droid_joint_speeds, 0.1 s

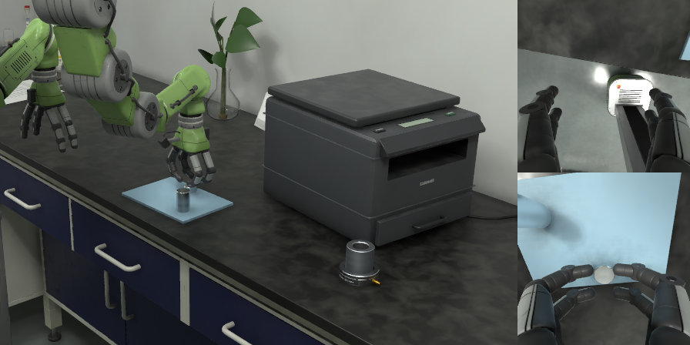R joints -20 22 14 58 142 116 81, 548 -24 848, -1 0 -100, 16 99 0, 24, tips 18 -20 130, 18 20 131, -18 20 131, -18 -20 131. L joints 16 -38 60 90 120 147 -166, 360 279 940, 0 0 -100, 0 -100 0, 126, tips 18 74 147, 18 -74 147, -18 -74 147, -18 74 147. Torso joints 799. Base. Camera -860 -1364 1630, 73 58 -36, 63 -78 2

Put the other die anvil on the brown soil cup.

[0.00, 0.03, -0.09, -0.07, 0.10, -0.18, 0.09, 0.81, 0.000, 0.000, 0.000, 0.000, 0.000, 0.000, 0.000, 0.000, 0.000, 0.000, 0.000, 0.000, 0.00, -0.01, 0.00, 0.01, 0.00, 0.00, 0.00, 0.00, 0.000, 0.000, 0.000, 0.000, 0.000, 0.000, 0.000, 0.000, 0.000, 0.000, 0.000, 0.000, 0.000, 0.000, 0.000, 0.00]
